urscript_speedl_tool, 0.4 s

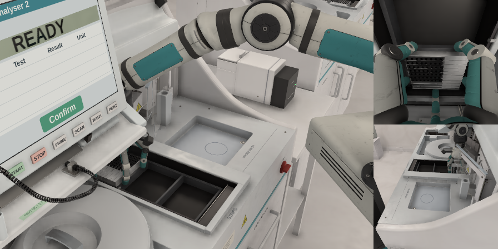R -163 750 1010, -4 100 3, -99 -4 -13, 122, tips 0 -70 147, 67 -21 147, 43 60 147, -38 52 147, -71 -23 147. Camera 792, 2 52 85, 100 -4 0

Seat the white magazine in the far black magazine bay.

speedl(in_tool([-0.002, 0.002, -0.038, 0.00, 0.00, 0.00]), a=5)
rq_move(31)
set_thumb([0.000, -0.012, 0.000])
set_index([0.009, -0.005, 0.000])
set_middle([0.003, 0.007, 0.000])
set_ring([-0.014, 0.023, -0.004])
set_little([-0.006, -0.004, 0.000])
